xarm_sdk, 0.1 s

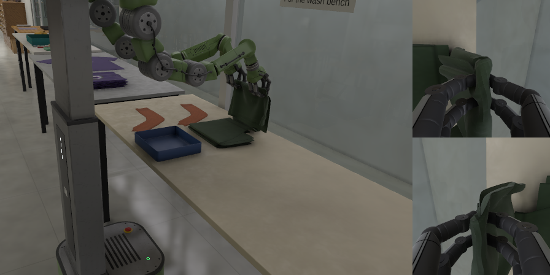R 737 -153 1026, 51 0 -86, -86 0 -51, 2, tips 19 -10 144, 18 8 143, -18 9 143, -18 -11 145. L 736 29 1025, 51 0 -86, 86 0 51, 1, tips 18 10 144, 18 -7 143, -18 -8 143, -18 9 144. Base. Camera -434 -1394 1459, 53 76 -38, 83 -55 6
right.set_servo_cartesian([736.7, -153.2, 1025.5, -149.1, 0.0, -89.8])
right.set_gripper_position(15)
right.move_thumb(18.7, -10.2, 143.8)
right.move_index(18.4, 8.0, 143.0)
right.move_middle(-18.4, 9.3, 143.1)
right.move_ring(-18.4, -10.8, 144.6)
left.set_servo_cartesian([735.8, 29.4, 1025.4, 149.2, 0.1, 90.1])
left.set_gripper_position(9)
left.move_thumb(18.4, 10.0, 144.1)
left.move_index(18.4, -7.3, 142.6)
left.move_middle(-18.4, -8.3, 143.3)
left.move_ring(-18.4, 9.3, 144.4)
base.move(0.0, 0.0, 0.0)

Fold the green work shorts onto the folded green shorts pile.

right.set_servo_cartesian([731.0, -153.6, 1019.6, -149.0, 0.0, -89.8])
right.set_gripper_position(0)
right.move_thumb(18.6, 17.2, 126.9)
right.move_index(18.4, -29.2, 116.2)
right.move_middle(-18.4, -29.4, 116.3)
right.move_ring(-18.4, 29.4, 115.5)
left.set_servo_cartesian([729.9, 29.9, 1018.4, 149.2, 0.0, 90.1])
left.set_gripper_position(0)
left.move_thumb(18.4, -17.2, 126.4)
left.move_index(18.4, 29.2, 115.7)
left.move_middle(-18.4, 29.5, 115.1)
left.move_ring(-18.4, -30.5, 114.6)
base.move(0.0, 0.1, 0.0)
